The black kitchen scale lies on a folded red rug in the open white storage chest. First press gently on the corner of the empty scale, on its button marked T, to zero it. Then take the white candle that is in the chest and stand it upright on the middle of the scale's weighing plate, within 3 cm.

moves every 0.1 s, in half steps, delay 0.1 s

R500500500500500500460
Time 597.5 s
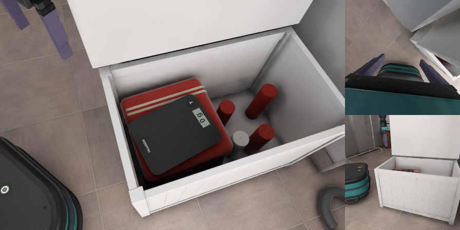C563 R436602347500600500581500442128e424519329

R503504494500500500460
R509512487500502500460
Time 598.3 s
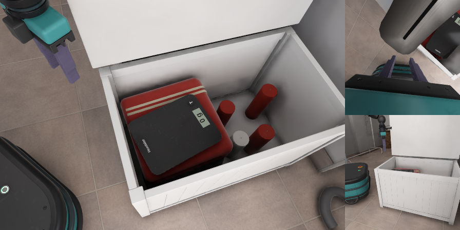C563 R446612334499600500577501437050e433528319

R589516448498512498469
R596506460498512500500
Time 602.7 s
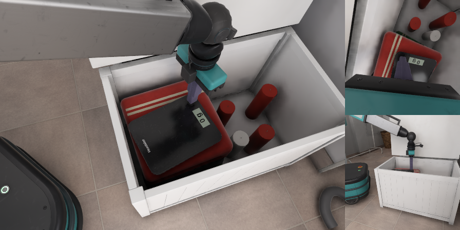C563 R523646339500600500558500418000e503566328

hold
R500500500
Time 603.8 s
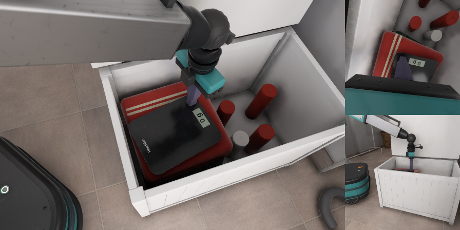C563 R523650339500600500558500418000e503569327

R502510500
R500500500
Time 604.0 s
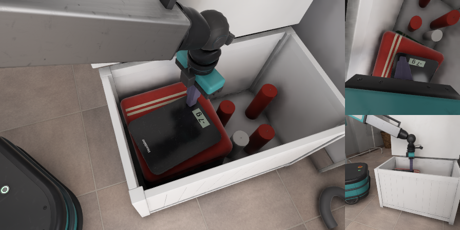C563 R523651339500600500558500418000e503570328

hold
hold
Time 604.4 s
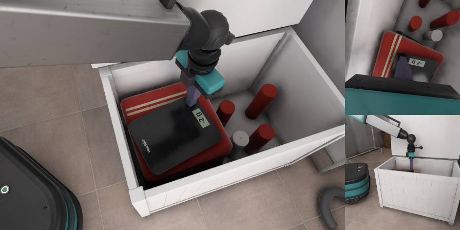C563 R523650339500600500558500418000e503569328

hold
R500486500
R500470500
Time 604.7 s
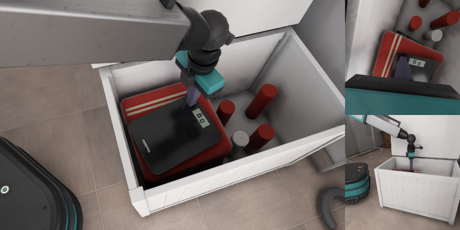C563 R523650339500600500558500418000e503569328

R500460500
R500460500
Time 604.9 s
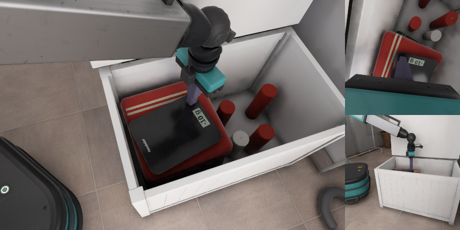C563 R523647339500600500558500418000e503567327

R502474500
hold
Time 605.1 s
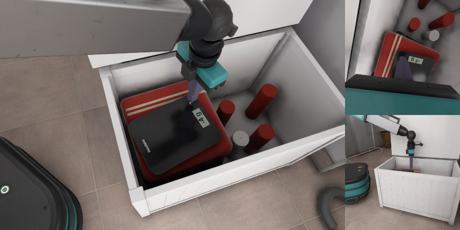C563 R523644339500600500558500418000e503563327

R500500500
hold
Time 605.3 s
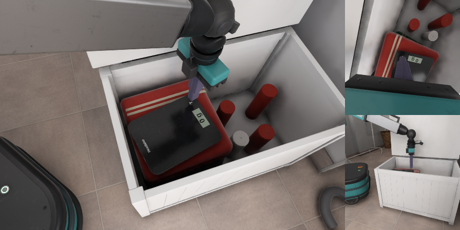C563 R523642339500600500558500418000e503562327

R502500500500500500540
R512496495500500500540
R529490489500500500540
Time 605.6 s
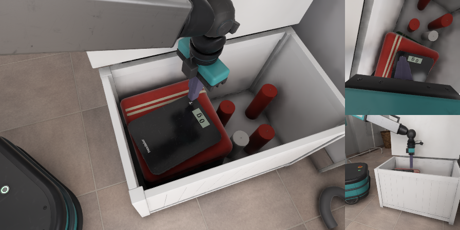C563 R523642339500600500558500418000e503562327

R552480481500500500540
R571474472500502500540
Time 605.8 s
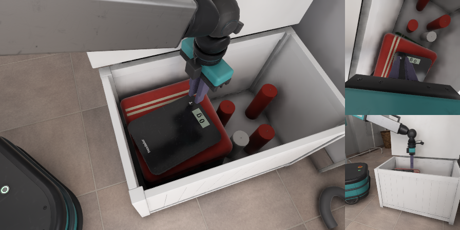C563 R526641338500600500558500418028e506561326

R583470467500502500540
R589468466498500500521
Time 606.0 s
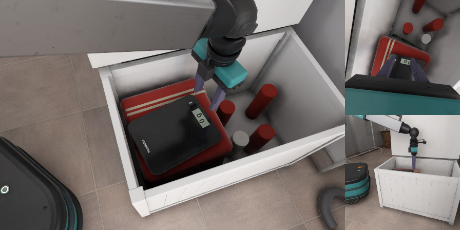C563 R533638335500600501557500418067e513559324

R593466466498500500500
R591466466500502500500
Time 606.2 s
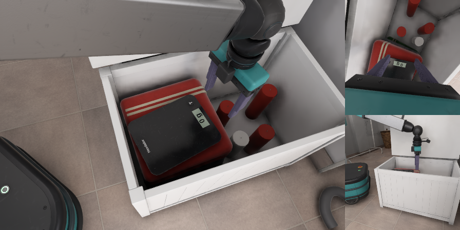C563 R543635332500600500557500418088e522556322

R587468468
R579470471
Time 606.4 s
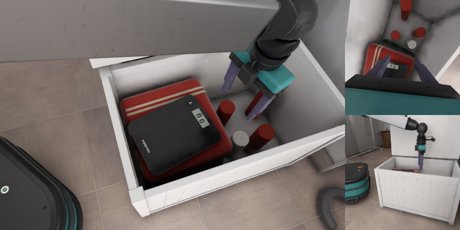C563 R553631328499600500557500418088e532553319

R558478475
R537486485
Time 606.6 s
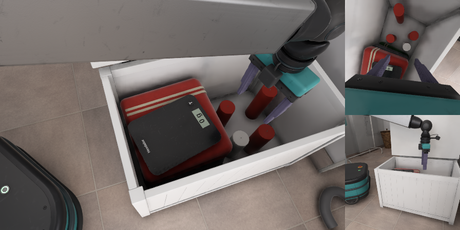C563 R562628325499600500556501417088e540550316

R519494492
hold
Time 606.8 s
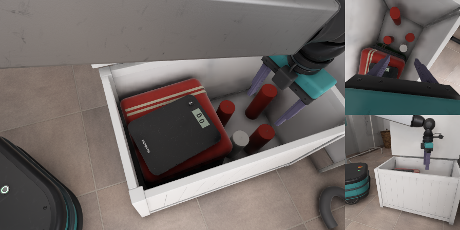C563 R566626323499600500556501417088e544549315

R500500500
hold
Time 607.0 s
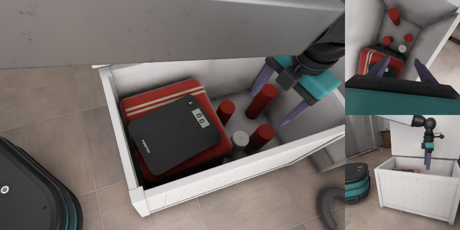C563 R567626323500600500556500417088e545549314

hold
R500506500e498508500
R500518500e500518500
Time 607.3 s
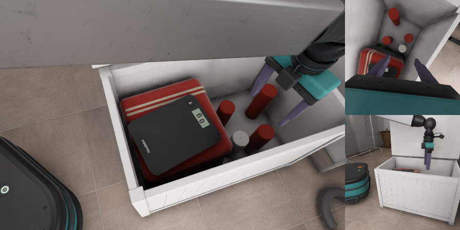C563 R567626323500600500556500417088e545549314

R500532500e500532502
R500542500e500542502
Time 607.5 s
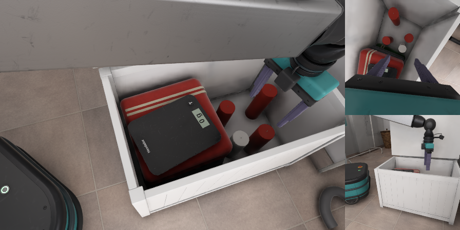C563 R567628323500600500556500417088e545551314

R500548500e500548502
R500556500e500556500
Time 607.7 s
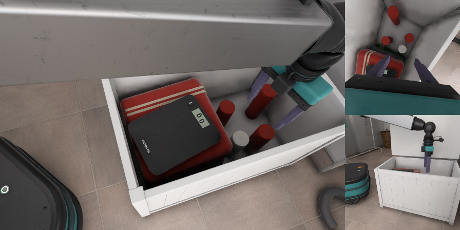C563 R567632323500600500556500417088e545555315

R500556500e500556500
R500548500e500548500
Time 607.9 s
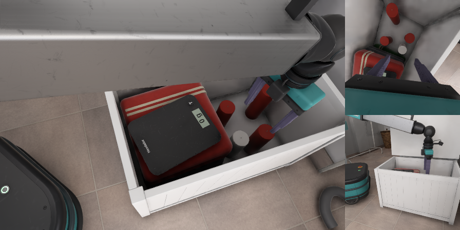C563 R567637323500600500556500417088e545561315

R500544500e500544502
R500542500e500542502
